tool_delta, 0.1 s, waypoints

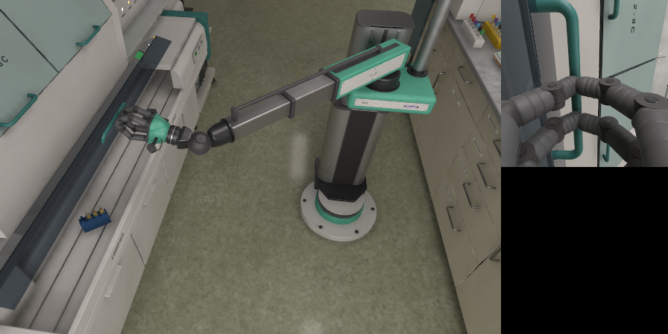R -391 669 808, -95 -30 13, 29 -95 -4, 0, tips 18 -10 144, 18 0 140, -18 0 140, -18 -9 144. Camera 990, 0 74 67, 100 0 0

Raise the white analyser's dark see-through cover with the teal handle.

R499511539489500501501t500512496i500490496m500489496r500518491
